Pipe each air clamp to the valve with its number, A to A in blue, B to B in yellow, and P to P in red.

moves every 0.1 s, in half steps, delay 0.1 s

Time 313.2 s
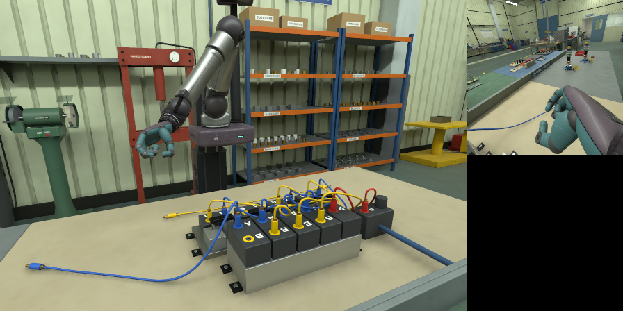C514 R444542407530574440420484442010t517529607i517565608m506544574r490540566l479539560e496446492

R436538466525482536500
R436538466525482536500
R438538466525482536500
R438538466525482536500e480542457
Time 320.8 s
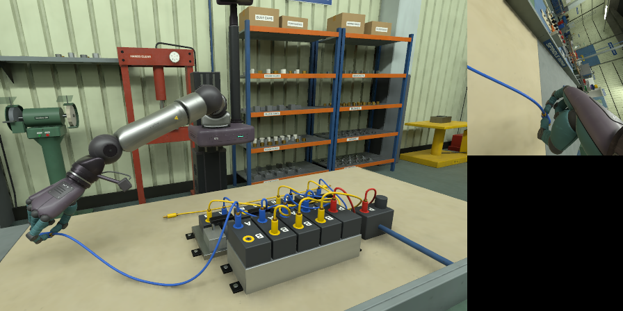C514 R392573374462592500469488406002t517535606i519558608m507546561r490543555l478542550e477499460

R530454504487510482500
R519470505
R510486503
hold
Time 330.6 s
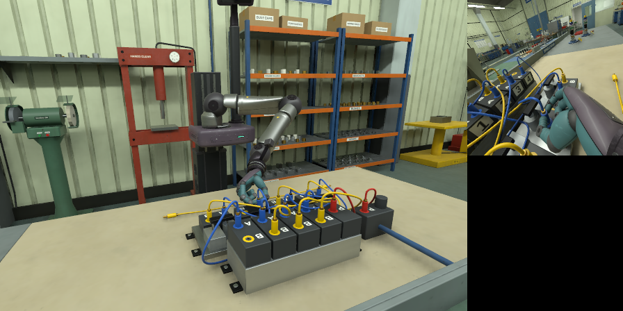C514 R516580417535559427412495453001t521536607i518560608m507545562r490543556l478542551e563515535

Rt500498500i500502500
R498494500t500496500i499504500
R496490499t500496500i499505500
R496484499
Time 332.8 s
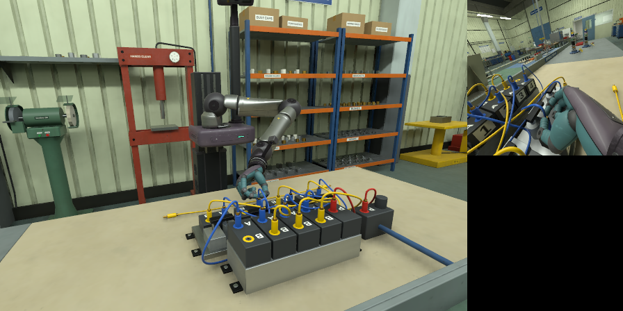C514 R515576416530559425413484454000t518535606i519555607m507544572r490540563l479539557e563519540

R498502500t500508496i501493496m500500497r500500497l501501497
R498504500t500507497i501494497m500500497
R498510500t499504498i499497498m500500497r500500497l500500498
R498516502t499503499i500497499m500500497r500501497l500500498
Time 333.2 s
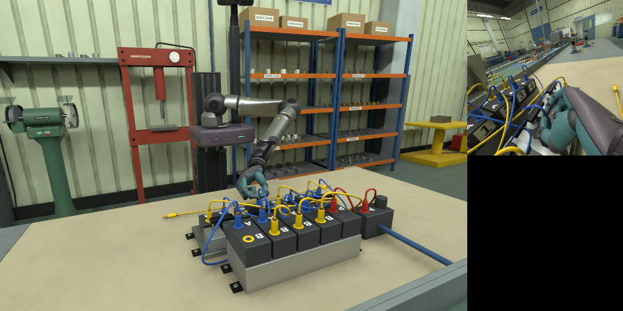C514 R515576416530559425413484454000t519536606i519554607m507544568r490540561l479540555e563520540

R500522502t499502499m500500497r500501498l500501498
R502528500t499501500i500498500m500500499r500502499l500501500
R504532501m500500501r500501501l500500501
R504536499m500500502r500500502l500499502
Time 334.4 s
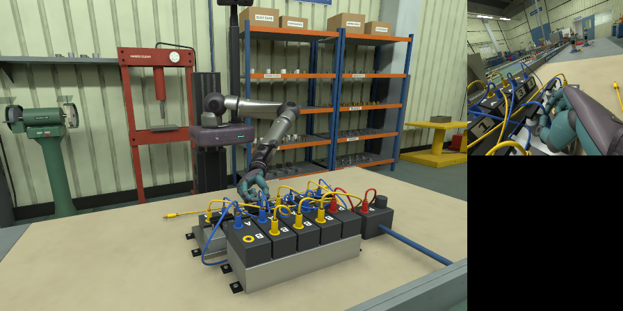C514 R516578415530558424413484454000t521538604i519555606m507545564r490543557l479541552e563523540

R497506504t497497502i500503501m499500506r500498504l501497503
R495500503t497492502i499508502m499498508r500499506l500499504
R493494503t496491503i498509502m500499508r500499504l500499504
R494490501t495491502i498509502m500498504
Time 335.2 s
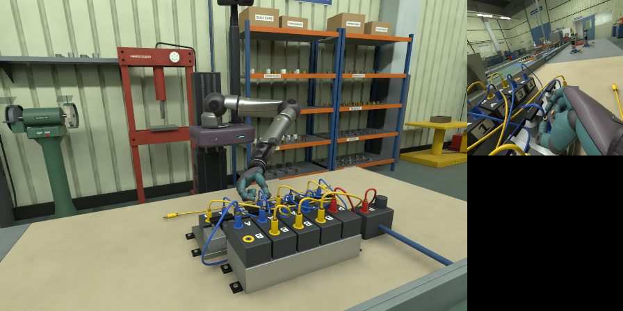C514 R515575417530559425413485454011t517529606i517566608m506543574r490541564l479539558e563517541

R450424537504492511500l500500502
R438438535509488520500r500499501
R435458527514482528500r500499501l500500501
R438476519517478535500e495474467
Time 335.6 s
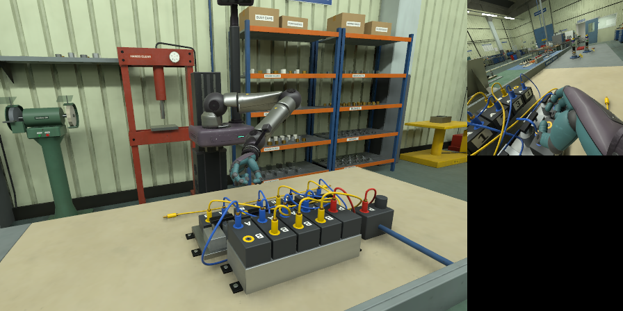C514 R507564422529563428416480449010t517529606i517565608m506544574r490540566l479539560e563505539

R439486515517476537500
R441492513517476537500
R442496511517476537500
R442500509517476537500
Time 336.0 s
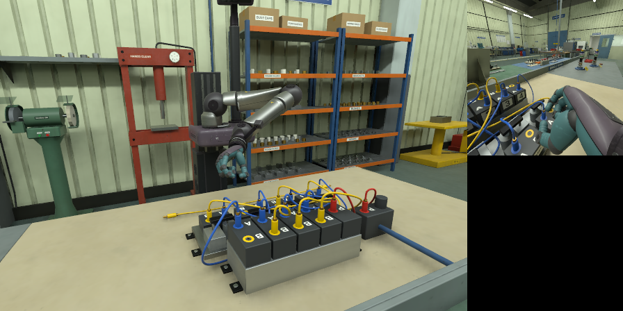C514 R496562425522577440432468434010t517529606i517565608m506544574r490540566l479539560e562504532

R440502509517476537500
R440504509519478537500
R440506507519476537500e491538452
R442506507519476537500
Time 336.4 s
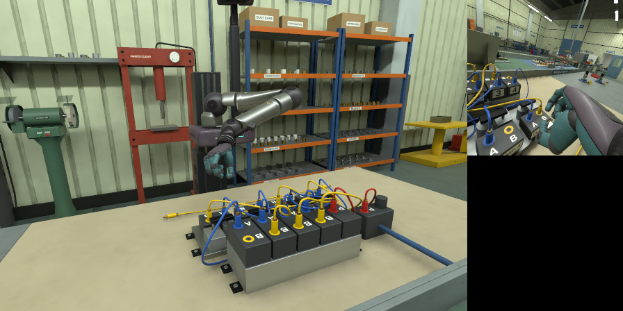C514 R488563427513585449447463424010t517529606i517565608m506544574r490540566l479539560e561508524

R440506507517476537500
R442504507517476537500
R442504507517476537500e483550455
R442506507517476537500e482552457
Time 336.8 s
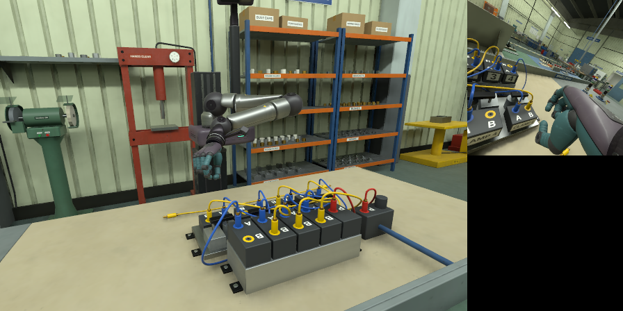C514 R478565428500591459467462414010t517529606i517565608m506544574r490540566l479539560e558516516

R442506507517476537500e476558456
R442506507517478537500e472554457
R442508507519478537500e470556459
R442510507519476537500e469560461
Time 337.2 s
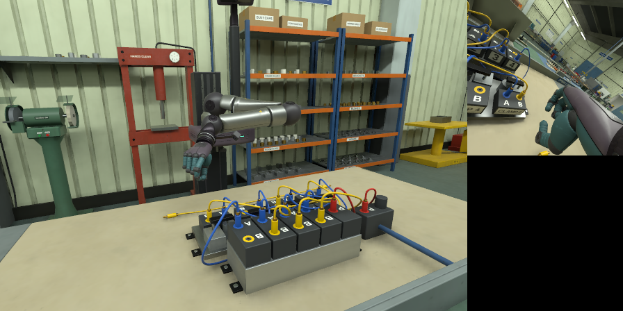C514 R468566429484593468487466407010t517529606i517565608m506544574r490540566l479539560e554525509

R442510507517476537500
R444514508517476537500
R446518506517476537500
R448524506517476537500
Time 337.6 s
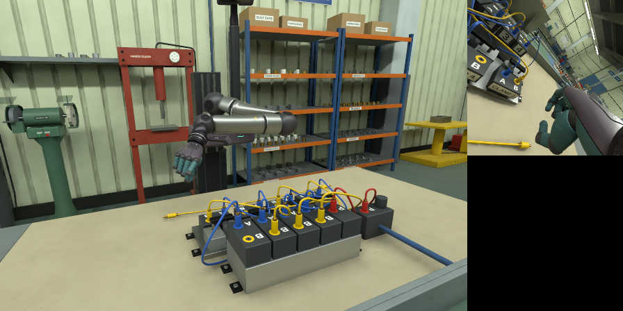C514 R458568431468591474507475403010t517529606i517565608m506544574r490540566l479539560e549535503

R450528507517476537500e470550481
R455534505517476537500e476534484
R459544506517478537500e483520489
R467560503515480533500e491508493
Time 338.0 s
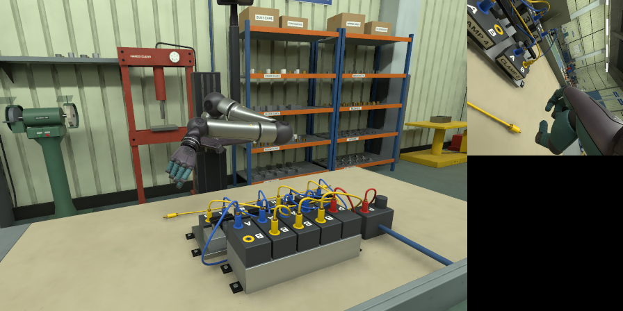C514 R449573432450584478527490404010t517529606i517565608m506544574r490540566l479539560e545542501

R475574504512484526500e496502497
R486574502507490517500e498504502
R491564503e502500502
R498540502502498502500e500498500
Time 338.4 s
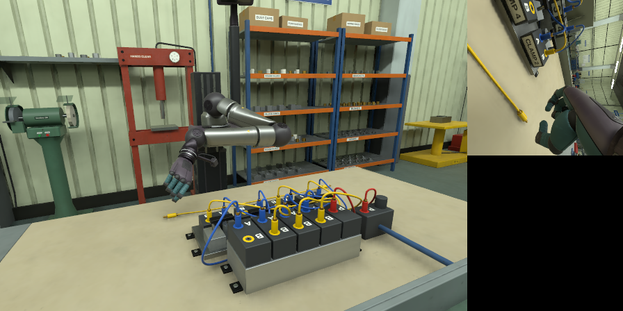C514 R445585432442578478534499406010t517529606i517565608m506544574r490540566l479539560e544543501

R498520502e500498498
Re500498498
hold
hold
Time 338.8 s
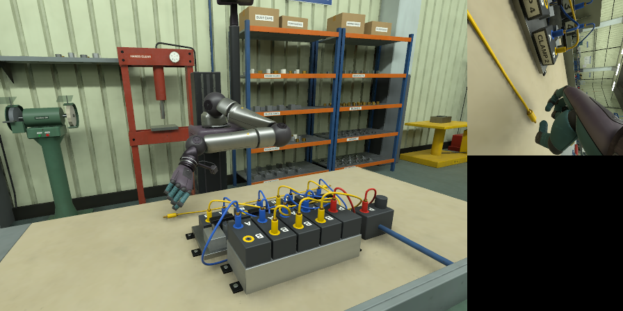C514 R445588432442578478535500406010t517529606i517565608m506544574r490540566l479539560e544542500

R500514502
R500528502500502498500
R500542502e499496496
R498542500500502498500e500484488
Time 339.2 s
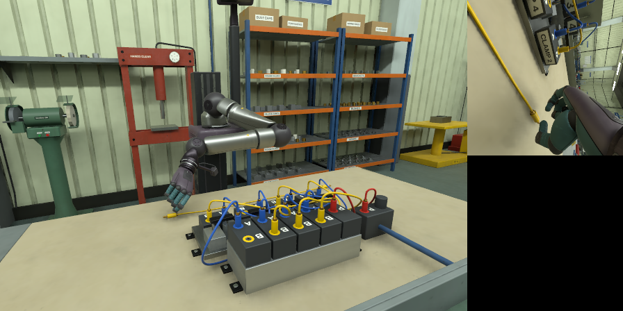C514 R446591432442579479534500406010t517529606i517565608m506544574r490540566l479539560e544543500

R498536500
R500528500
R500516502
hold
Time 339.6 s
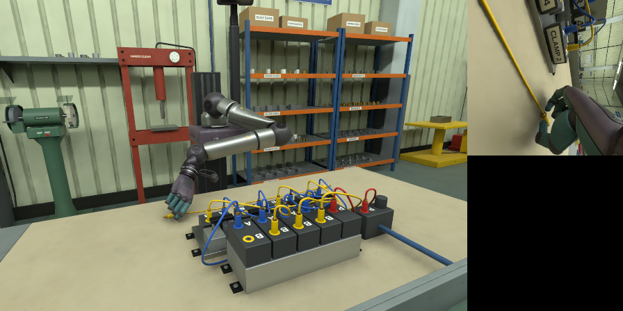C514 R446597432443579479533500406010t517529606i517565608m506544574r490540566l479539560e544542499

Ri500499500
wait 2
Rt500504501i501495500
hold
Rt500504500i501495500
Ri500495500
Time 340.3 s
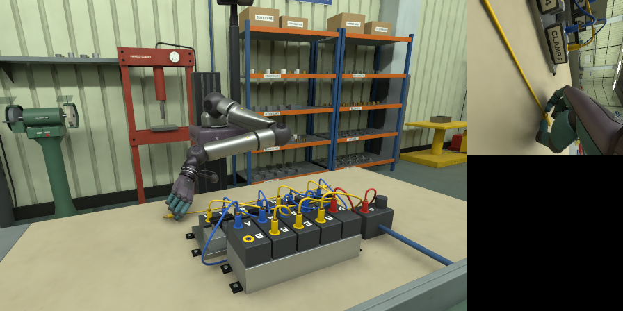C514 R446597432443579479533499406005t517533607i518562608m506544574r490540566l479539560e544542499

Ri500495500
R498502502t500498500i500495500
Rt501509495i502490494m500500499r500500499l500500499
Rt503522486i504481486m500500497r500500497l501500497
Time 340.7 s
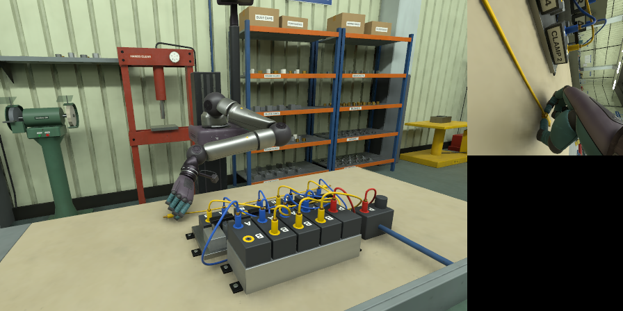C514 R446597432443579479534499406003t517533606i518557607m506544574r490540566l479539560e544542499

Rt505530478i507475478
Rm500500497r500500497
Rt505531477i507473477m500500497r500500497l501500497
Ri507472477m500500497
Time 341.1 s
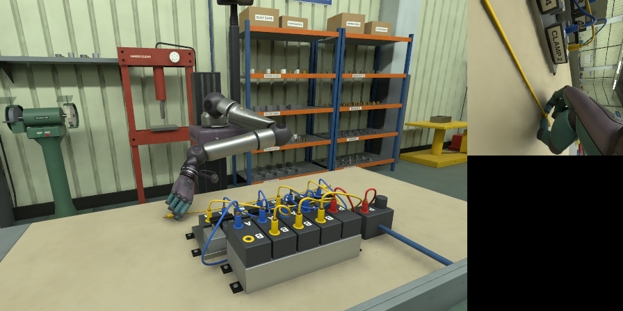C514 R446597432443579479533500406002t518535606i518558608m506544570r490540563l479539557e544542499

Ri507472476m500500497r500500497
Rm500500497r500500497l500500498
R498500500
R498494500t505529476m500500497r500501498l500501498
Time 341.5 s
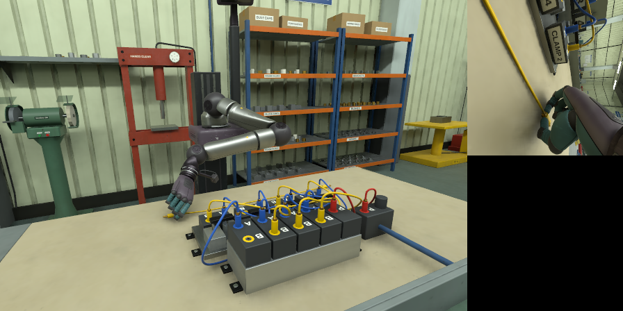C514 R446596432443579479533500406001t518535606i518559608m507544566r490540559l479539553e544542499

R498486500
R498476502t504528478i507472477m500501497r500501498
R498462502500500498500t503525481i506475481l500501498
R498448502501502496500t502521485i505478485m500501497r499501497e504462484
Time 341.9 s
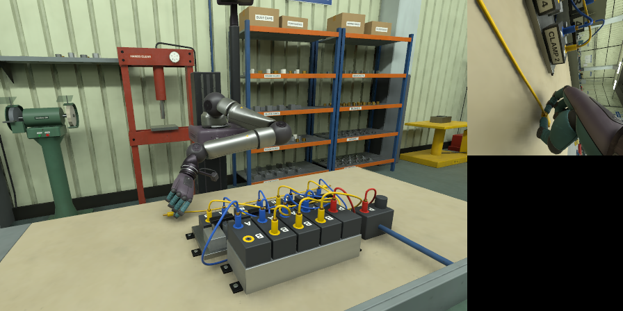C514 R446592432443580479534500406001t519535607i518558608m507545563r491541557l479541551e544539498

R500436500500504488500t501517488i504482488l500501498e502444474
R504430499499510478500t500514491i503485491m500501498r499501499l500501499e494422463
R509430497499512467500m500501500r500502500e487404454
R513434496498514461500e481396453
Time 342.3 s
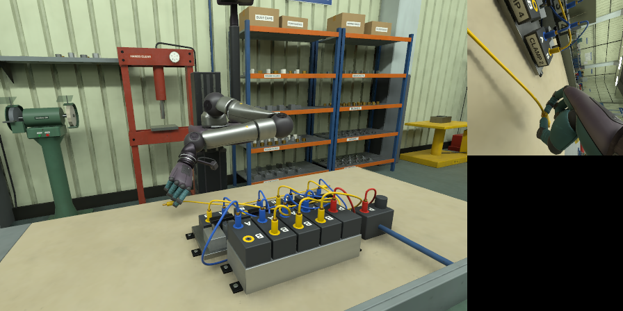C514 R447583432451585481530496405002t518535606i519558608m507546561r490542555l478542550e544528493

R515438496498514459500e480398459
R517440494498516459500m500499501l500500501
R519442493499514464500
R521442493500510472500e487424490
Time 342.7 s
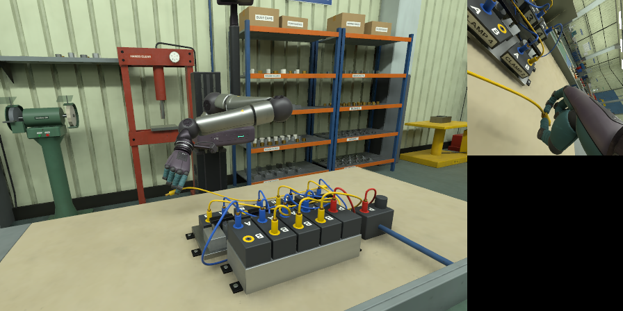C514 R451573431470594484519489402002t517535606i519558608m507545562r490543555l478542551e541511487

R517454494501506482500
R510472498
hold
hold
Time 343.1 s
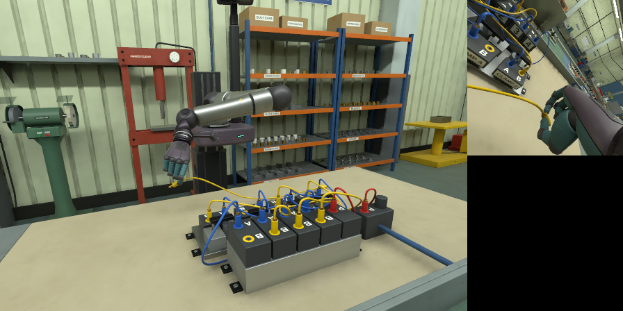C514 R453567430477596485516488402002t517535606i519558608m507545562r490543555l478542551e540504487

hold
R520490499499504496500
R543482496496508489500
R563476495493514479500e533458548
R570474494490522470500e531450551
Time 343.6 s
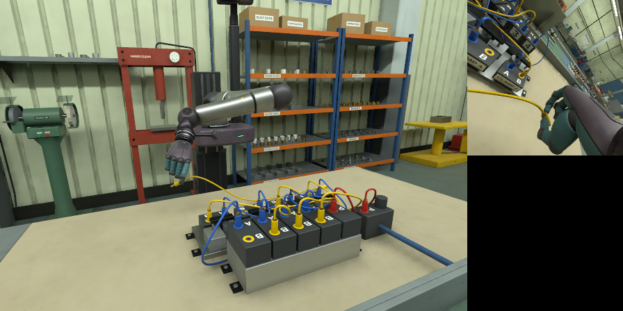C514 R458566429479597484513487402002t517535606i519558608m507545562r490543555l478542551e543500491

R568474494489526466500e525446550
R566474494490528462500e521442550
R563476495490528462500
R563476495488528462500
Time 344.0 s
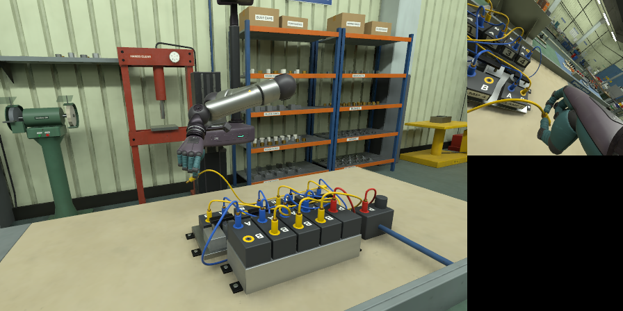C514 R470562428496598480495480402002t517535606i519558608m507545562r490543555l478542551e547491500

R563476495488528462500
R563476495488530462500
R564476493490530462500e508454554
R564476493490528462500
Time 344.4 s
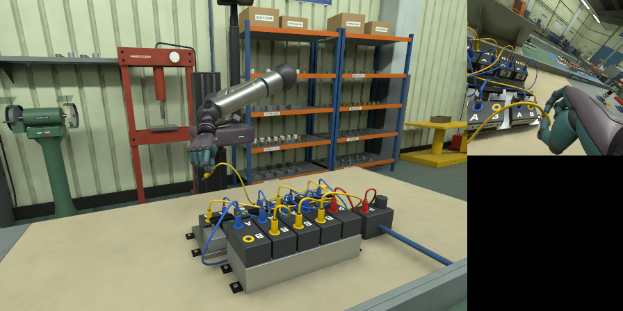C514 R482557427514595472474476406002t517535606i519558608m507545562r490543555l478542551e549481509

R563478495488528462500
R561478495488528462500
R562480493488530462500t503515492i502485490
R564480491490528462500e504468553
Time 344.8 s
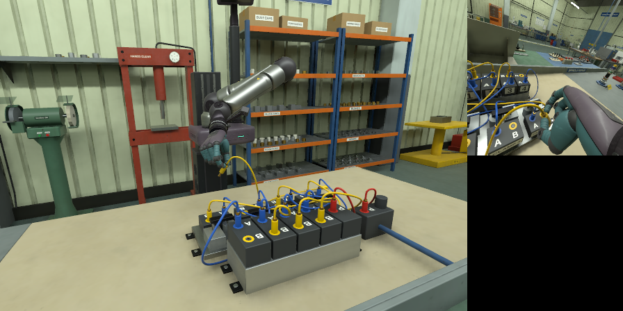C514 R493554425529588463454478414002t517535606i519558608m507545562r490543555l478542551e550475518

R565486488490528462500
R563492485488528462500
R554508478488528462500
R541524470488530462500
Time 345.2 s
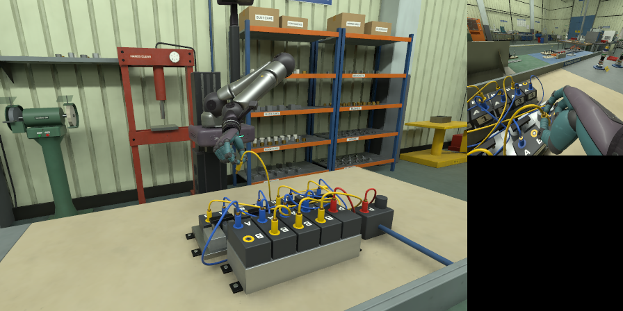C514 R505551422540578451436485424002t518535606i520558608m507545562r490543555l478542551e551473525

R517544466490530462500
R497558465490528462500e520574463
R481576467490522470500
R476588470493516477500
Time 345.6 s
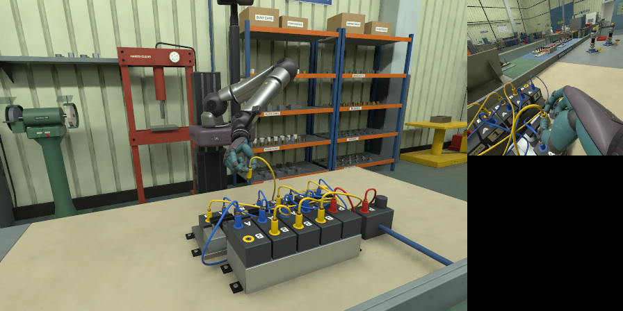C514 R509558416546565439423496437002t518535606i520558608m507545562r490543555l478542551e555483520

R481584479496510487500
R486568488e510578475
R492542497e507552491
R496520501
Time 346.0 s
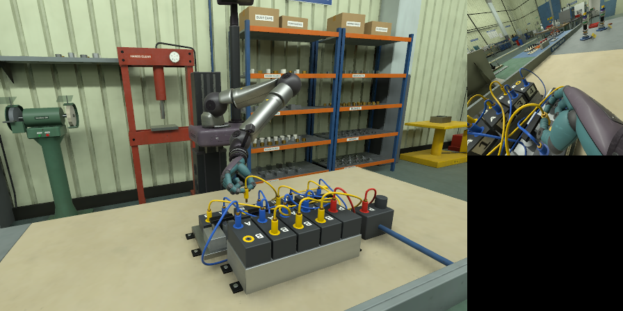C514 R506571412548559435419501441002t518535606i520558608m507545562r490543555l478542551e556497515

hold
hold
hold
R498508502500498502500
R498516502501498504500
